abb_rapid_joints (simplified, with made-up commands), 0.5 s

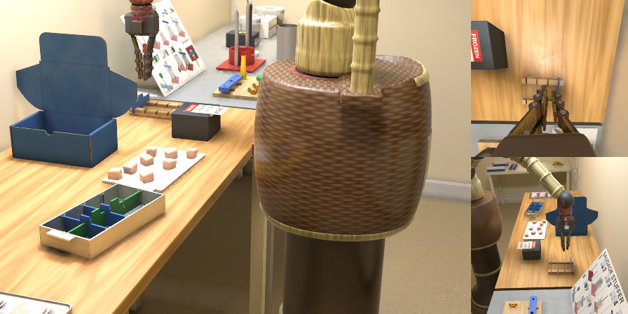R joints 42 52 22 55 0 52 -126, 591 -509 136, -1 0 -100, 99 -11 -1, 8. Torso joints 409. Camera 51 1584 673, 11 -93 -35, -99 -13 1
MoveAbsJ [42.3,51.7,22.0,54.8,-0.1,51.6,-125.9], v10, fine, tool0;
g_MoveTo 8.0;
Set_torso [409.3];

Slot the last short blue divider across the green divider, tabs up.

MoveAbsJ [43.2,63.1,17.2,44.0,-0.3,55.1,-121.4], v150, fine, tool0;
g_MoveTo 9.0;
